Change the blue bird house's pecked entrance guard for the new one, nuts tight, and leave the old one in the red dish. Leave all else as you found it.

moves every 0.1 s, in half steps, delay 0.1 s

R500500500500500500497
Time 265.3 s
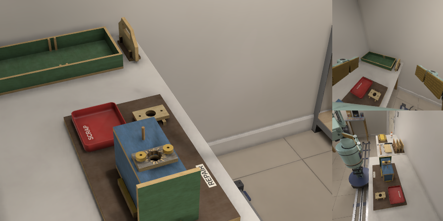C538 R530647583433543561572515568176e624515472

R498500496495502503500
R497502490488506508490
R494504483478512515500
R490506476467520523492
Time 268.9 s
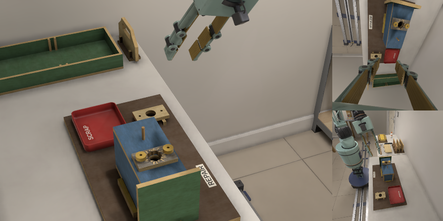C538 R510675524462589526409469472055e615516463

R485538460463558502500
R487538460466560499500
R486540458468562498500
R486542458470564497500
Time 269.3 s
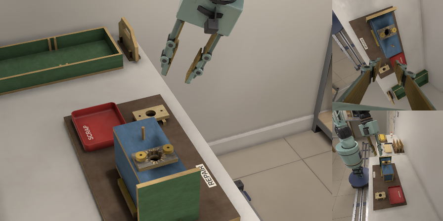C538 R507683516472594518408469524046e604518466

R486542462471564496500
R485544460472566493497
R487546460474566492500
R485544460478566491500
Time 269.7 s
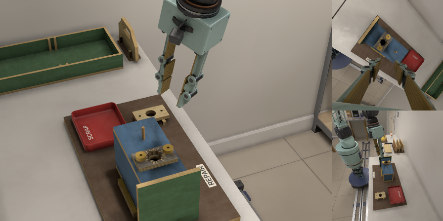C538 R504691508483598511427480565043e594520469

R487544460480568490500
R486544462481566489500
R491538467486558489500
R491530473490546489500
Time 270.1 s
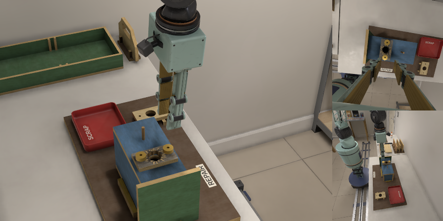C538 R501701499496600503472496596043e577527472

R495520480492530493500
R496512491496516497500
R501504497497506499500
R499502498498502501500
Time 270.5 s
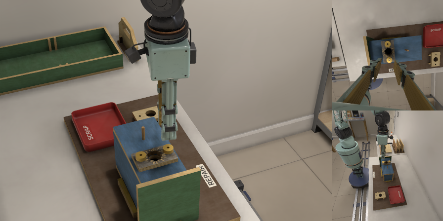C538 R500705496501600500488500599043e571529473

hold
hold
R501512502
R503526505500502500497
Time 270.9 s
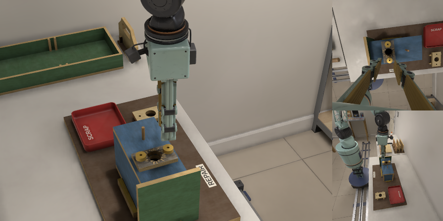C538 R500705496500600500488500599043e571529473

R503546510
R501556511500502500497
R500552509500502500500
R503540505
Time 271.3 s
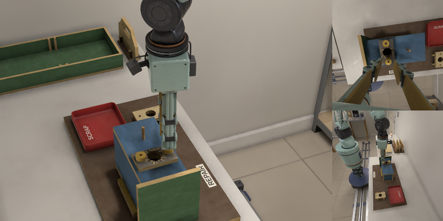C538 R500716498501600499489501599040e563534477

R504530503501502502500
R501526502
R499522503
R500516500
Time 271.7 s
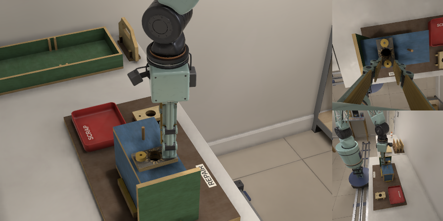C538 R501722499500600500490500600040e558537479

hold
hold
hold
hold
R501502502500500500470
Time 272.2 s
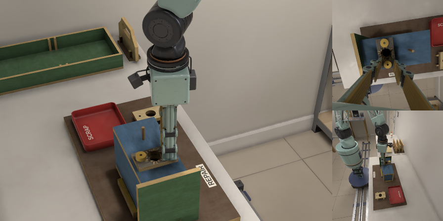C538 R501723499500600500490500600040e558537479

hold
hold
hold
hold
hold
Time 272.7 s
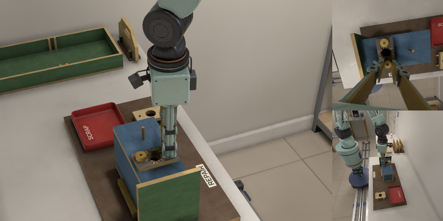C538 R501723499500600500490500600024e558537479

R500500500500482500500
R500500500500448500500
R500500500500426500500
R500500500500420500500
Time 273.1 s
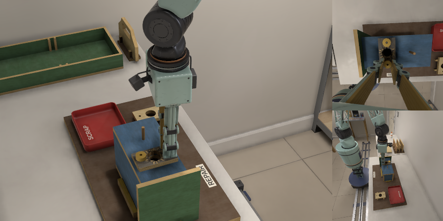C538 R501723499500600500465500594024e558537479

R500500500500418500500
R500500500500418500500
R500500500500418500500
R500500500500420500500
